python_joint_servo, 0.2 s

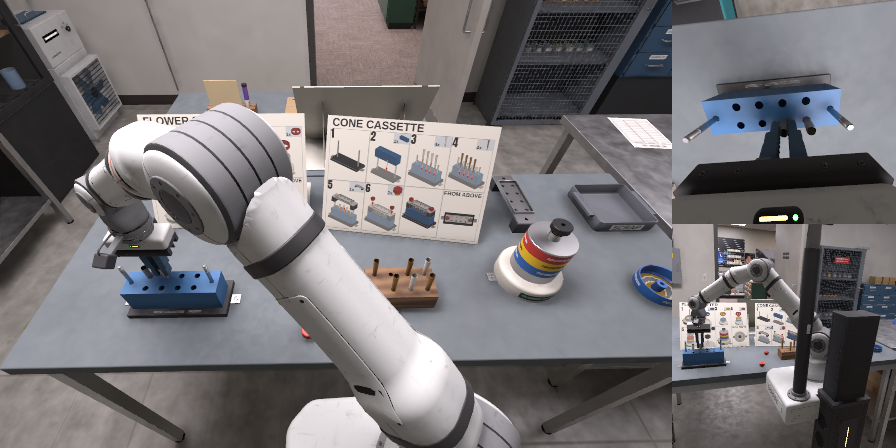R joints -53 40 84 0 56 56, 430 491 105, 0 0 -100, 5 100 0, 10. Torso joints 553. Base. Camera 3 145 684, 68 -4 -73, -6 -100 0
arm.servo_j([-0.926, 0.703, 1.462, 0.001, 0.980, 0.972])
arm.gripper.move(0.010)
torso.move(0.553)
base.move(0.000, 0.000, 0.000)

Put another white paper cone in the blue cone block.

arm.servo_j([-0.927, 0.700, 1.464, -0.003, 0.977, 0.976])
arm.gripper.move(0.009)
base.move(0.000, 0.000, -0.001)
